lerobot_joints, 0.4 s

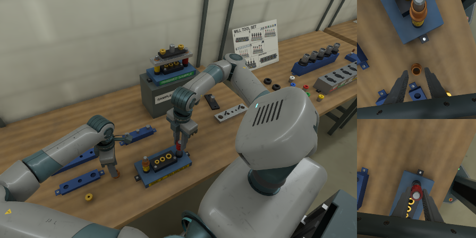R joints 89 33 -84 135 -87 95 12, 415 -112 114, 0 0 -100, -100 0 0, 31. L joints 91 37 -97 115 88 -83 -41, 535 150 53, 0 0 -100, -87 50 0, 45. Torso joints 694. Base. Camera 29 303 862, 48 -49 -72, -68 -73 5
{"right_j1.pos": 89.2, "right_j2.pos": 33.1, "right_j3.pos": -84.1, "right_j4.pos": 134.8, "right_j5.pos": -86.9, "right_j6.pos": 94.6, "right_j7.pos": 12.0, "right_grip.pos": 24, "left_j1.pos": 91.2, "left_j2.pos": 37.1, "left_j3.pos": -97.4, "left_j4.pos": 115.4, "left_j5.pos": 88.0, "left_j6.pos": -83.3, "left_j7.pos": -41.5, "left_grip.pos": 35, "t1.pos": 694.0, "forward.pos": 0.0, "left.pos": 0.0, "turn_left.pos": 0.0}

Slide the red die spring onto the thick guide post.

{"right_j1.pos": 85.2, "right_j2.pos": 33.4, "right_j3.pos": -87.7, "right_j4.pos": 135.1, "right_j5.pos": -93.4, "right_j6.pos": 92.8, "right_j7.pos": 11.7, "right_grip.pos": 1, "left_j1.pos": 91.2, "left_j2.pos": 37.0, "left_j3.pos": -97.7, "left_j4.pos": 115.4, "left_j5.pos": 87.8, "left_j6.pos": -83.1, "left_j7.pos": -41.5, "left_grip.pos": 35, "t1.pos": 696.1, "forward.pos": 0.0, "left.pos": 0.0, "turn_left.pos": 0.0}
